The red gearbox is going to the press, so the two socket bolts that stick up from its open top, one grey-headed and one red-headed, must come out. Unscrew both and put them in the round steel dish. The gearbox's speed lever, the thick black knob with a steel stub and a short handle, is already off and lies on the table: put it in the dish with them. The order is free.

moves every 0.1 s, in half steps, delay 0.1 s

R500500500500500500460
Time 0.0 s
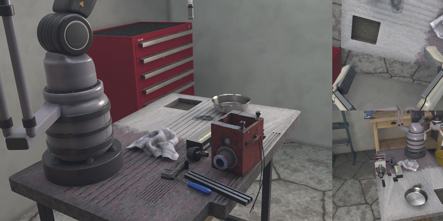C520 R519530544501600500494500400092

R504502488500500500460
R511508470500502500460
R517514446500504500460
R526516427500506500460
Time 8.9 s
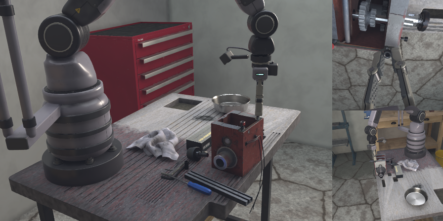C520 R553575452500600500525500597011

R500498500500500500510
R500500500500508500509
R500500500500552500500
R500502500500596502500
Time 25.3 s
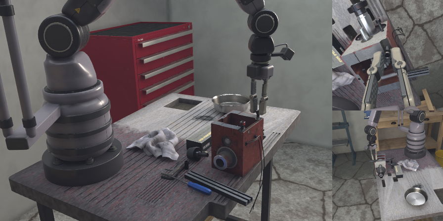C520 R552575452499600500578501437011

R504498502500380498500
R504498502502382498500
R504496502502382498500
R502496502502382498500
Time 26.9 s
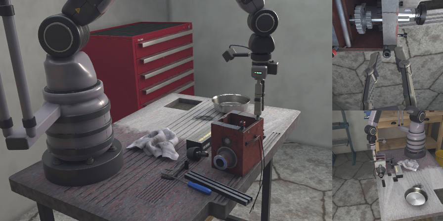C520 R553575452500600500550500587020

R500500500500618500500
R498500500500618500500
R500500500500616500500
R500500500500616502500
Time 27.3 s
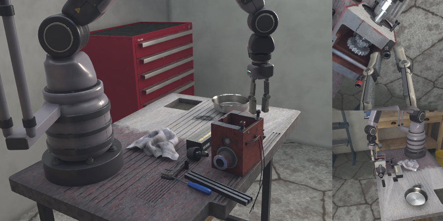C520 R553575452500600500599500515020

R500500500500618502500
R500502500500618500500
R500502500500618500500
R500500500500618502500
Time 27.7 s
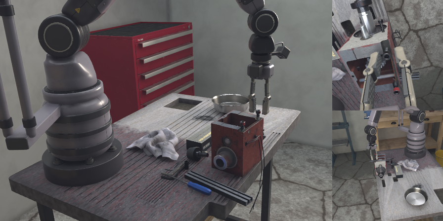C520 R553575452500600500574500432020

R500500500500618502500
R500500500500616500500
R500500500500616500500
R500500500500618502500
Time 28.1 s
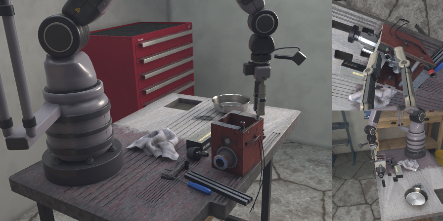C520 R553575452500600500493500400020

R500500500500618502500
R500500500500618500500
R500500500500618500500
R500500500500616502500
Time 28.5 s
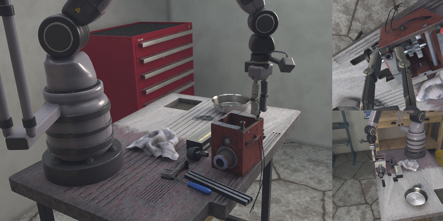C520 R553575452500600500417500444020

R500500500500618502500
R500500500498618500500
R500500500498618500500
R500498500500618500500
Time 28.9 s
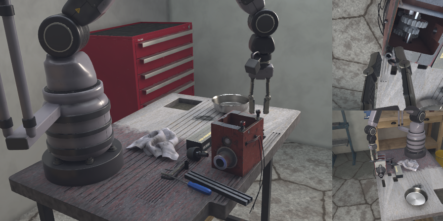C520 R553575452500600500404500530020

R500498500500616500500
R500500500500616500500
R500500500500602500480
R500500500500518500500
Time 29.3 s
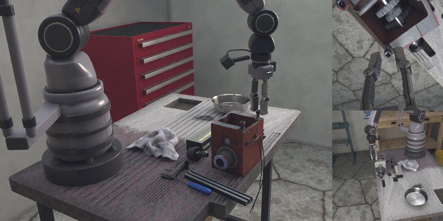C520 R553575452500600500462500592020

R500500500500428500500
R500500500500390500500
R500500498500384500500
R500500498500382500500
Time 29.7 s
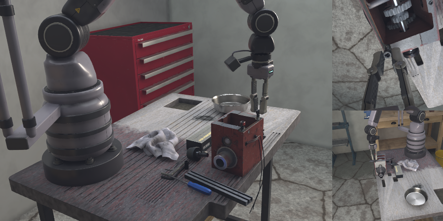C520 R553575453500600500423500563011

R502500496500380498500
R502500496500380498500
R502500496500382498500
R504500496500382498500
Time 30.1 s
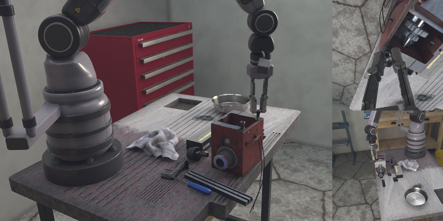C520 R552574453500600501402500478011

R504500496500382498500
R504500496500382498500
R504500498500382498500
R506500498500380496500
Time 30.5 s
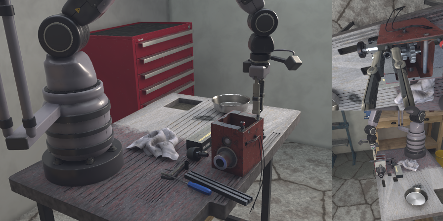C520 R552574452499600501456500410011

R506500498500380496500
R506500498500382498500
R506500500500382498500
R506500500502382496500
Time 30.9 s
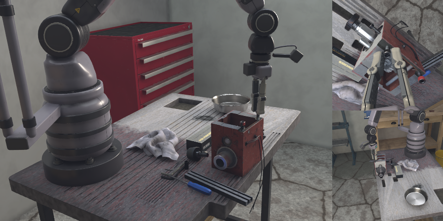C520 R552574452499600500543500409011

R506500500502382496500
R504500502500380498500
R504498502500380498500
R504498502502382498500
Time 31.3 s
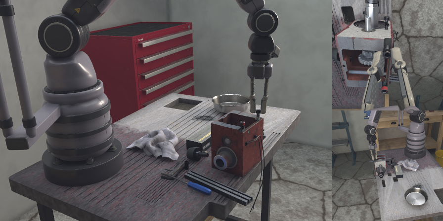C520 R552574452499600500597501477011

R504498502502382498500
R502498502502382498500
R502496502500380498500
R502496502500380498500
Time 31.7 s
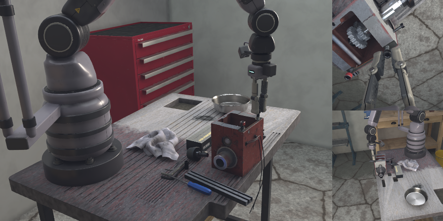C520 R552574452500600500579500562011

R502496502502390498500
R500496500502434500500
R500496500500478500500
R500496500500496500500
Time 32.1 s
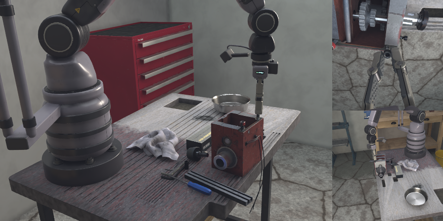C520 R553574452500600500526500596011

hold
hold
R500498500500500500510
R500500500500508500509
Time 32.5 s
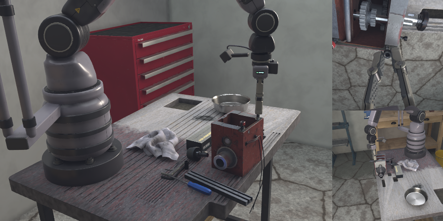C520 R553574452500600500526500597011

R500502500500550500500
R500502500500594500500
R500500500500614500500
R500500500500618502500
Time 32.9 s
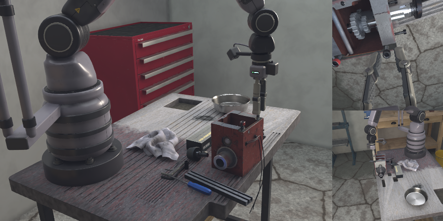C520 R553574452500600500568500574020

R500500500500618502500
R500502500500616500500
R500500500500616500500
R500500500500618502500
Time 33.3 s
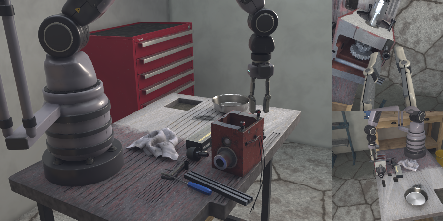C520 R553574452501600500600500493020

R500500500500618502500
R500500500500618502500
R500500500500616500500
R500500500500616500500
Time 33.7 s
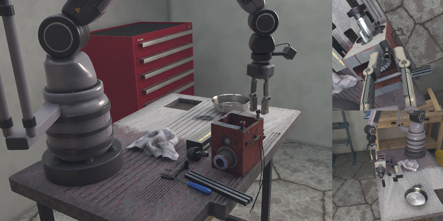C520 R553574452500600500556500417020

R500500500500618502500
R500500500500618502500
R500500500500618500500
R500500500500618500500
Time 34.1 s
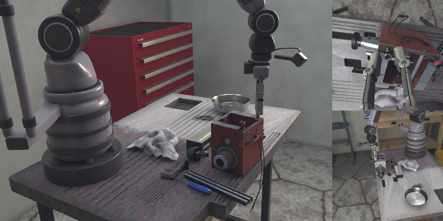C520 R553574452500600500471500404020

R500500500500618502500
R500500500500618502500
R500500500500616500500
R500500500500616500500
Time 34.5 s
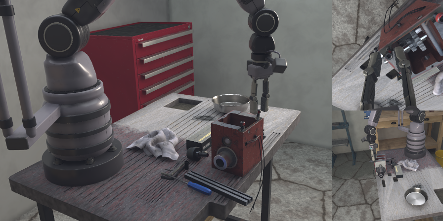C520 R553574452500600500407500463020

R500500500500618502500
R500500500500618502500
R500500500498618500500
R500500500498618500500
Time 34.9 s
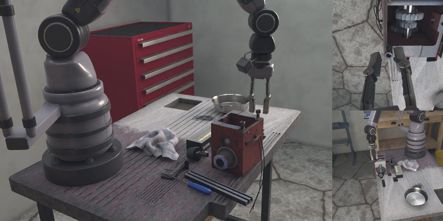C520 R553574452500600500413500550020

R500500500500616500500
R500500500500602500480
R500500500500518500500
R500500500500428500500
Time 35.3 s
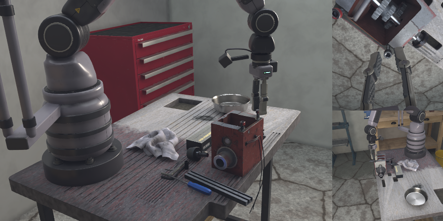C520 R553574452500600500470500595018

R500500500500390500500
R500498498500384500500
R500498498500382498500
R502498496500382498500
